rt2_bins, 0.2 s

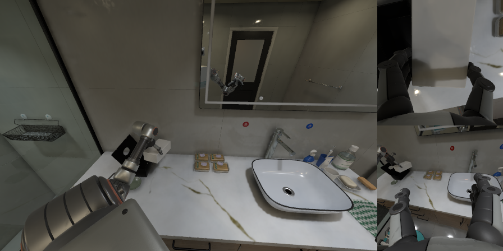R 518 -195 489, 52 80 -29, 83 -55 -4, 126, tips 0 -75 145, 23 74 147, 0 74 147, -23 74 147. L 433 716 217, 26 10 -96, 40 -91 1, 105, tips 0 63 146, 23 -61 148, 0 -61 148, -23 -60 147. Base. Head 44 30. Camera 115 63 816, 62 60 -50, 69 -72 0

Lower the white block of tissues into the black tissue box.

0 128 128 128 128 128 128 0 128 128 128 128 128 128 128 128 128 128 128 128 112 158 128 128 129 149 72 128 128 128 128 128 128 128 128 128 128 128 128 128 128 128 128 128
